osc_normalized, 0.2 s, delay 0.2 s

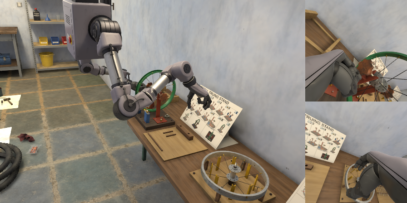R 440 -419 361, 0 0 -100, 93 -37 0, 64, tips 14 7 124, 24 86 125, 5 87 126, -11 40 66, -27 38 60. L 471 225 197, 19 -98 -5, -95 -19 26, 0, tips 21 -43 80, 20 -37 120, 5 -43 74, -11 -40 66, -27 -37 60. Base. Camera -267 -1247 871, 43 80 -42, 89 -45 6

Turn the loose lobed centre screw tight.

[0.000, 0.000, 0.000, 0.000, 0.000, 0.000, -0.35, 0.000, 0.000, 0.000, 0.000, 0.000, 0.000, 0.000, 0.000, 0.000, 0.000, 0.000, 0.000, 0.000, 0.000, 0.000, 0.093, -0.003, -0.002, 0.000, 0.000, 0.000, 1.00, 0.000, 0.000, 0.000, 0.000, -0.028, 0.015, 0.000, 0.000, 0.000, 0.000, 0.000, 0.000, 0.000, 0.000, 0.000, 0.000, 0.000, 0.000]
